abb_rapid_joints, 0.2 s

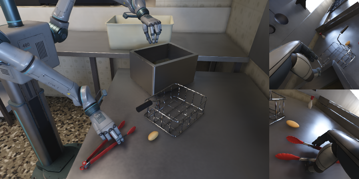R joints 119 16 29 102 -119 -52 161, 623 -113 19, 25 18 -95, 86 -49 13, 55, tips 16 15 122, 23 85 123, 6 85 123, -8 30 75, -17 31 66. L joints 158 15 -15 89 -138 51 74, 631 291 309, 29 -14 -95, -78 55 -31, 27, tips 15 -27 122, 23 -68 123, 6 -69 123, -8 -31 78, -18 -32 70. Torso joints 788. Camera 925 -547 592, -36 76 -55, 91 42 -2
T_ROB_R: MoveAbsJ [119.3,16.2,28.8,101.6,-119.3,-51.6,160.8], vmax, fine, tool0;
T_ROB_R: g_MoveTo 54.7;
T_ROB_R: Set_thumb [16.4,15.4,121.6];
T_ROB_R: Set_index [23.1,84.7,123.5];
T_ROB_R: Set_middle [6.3,85.5,122.9];
T_ROB_R: Set_ring [-8.5,30.1,75.0];
T_ROB_R: Set_little [-17.0,31.3,66.2];
T_ROB_L: MoveAbsJ [158.3,15.0,-15.4,88.9,-138.0,50.8,74.3], vmax, fine, tool0;
T_ROB_L: g_MoveTo 26.6;
T_ROB_L: Set_thumb [15.1,-26.6,122.0];
T_ROB_L: Set_index [23.3,-67.7,123.3];
T_ROB_L: Set_middle [6.5,-68.5,122.6];
T_ROB_L: Set_ring [-8.3,-31.4,78.4];
T_ROB_L: Set_little [-18.3,-32.2,70.2];
Set_torso [787.6];

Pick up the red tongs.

T_ROB_R: MoveAbsJ [118.6,16.7,28.3,101.4,-121.7,-50.9,160.6], vmax, fine, tool0;
T_ROB_R: g_MoveTo 35.3;
T_ROB_R: Set_thumb [16.0,21.6,120.6];
T_ROB_R: Set_index [23.4,81.2,123.3];
T_ROB_R: Set_middle [6.3,81.2,121.8];
T_ROB_R: Set_ring [-8.5,29.1,71.0];
T_ROB_R: Set_little [-16.0,30.2,62.2];
T_ROB_L: MoveAbsJ [158.0,14.9,-15.4,88.5,-138.0,50.9,74.5], vmax, fine, tool0;
T_ROB_L: g_MoveTo 26.9;
T_ROB_L: Set_thumb [15.1,-26.2,121.8];
T_ROB_L: Set_middle [6.7,-69.1,121.8];
T_ROB_L: Set_ring [-8.4,-31.0,77.7];
T_ROB_L: Set_little [-18.1,-32.4,70.6];
